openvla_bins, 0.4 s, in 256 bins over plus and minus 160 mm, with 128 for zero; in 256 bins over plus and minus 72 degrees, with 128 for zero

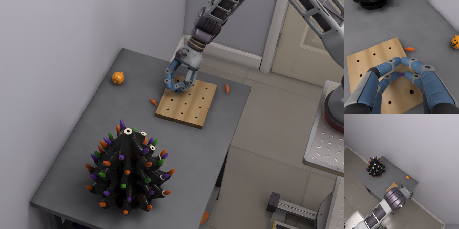R 7 -96 1960, -45 84 29, -76 -53 38, 0, tips 18 -8 147, 18 6 147, -18 14 147, -18 -14 147. Camera 1545, 4 -61 -79

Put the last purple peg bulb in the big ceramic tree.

128 124 122 128 128 128 0 128 130 126 128 122 126 128 121 126 128 135 126
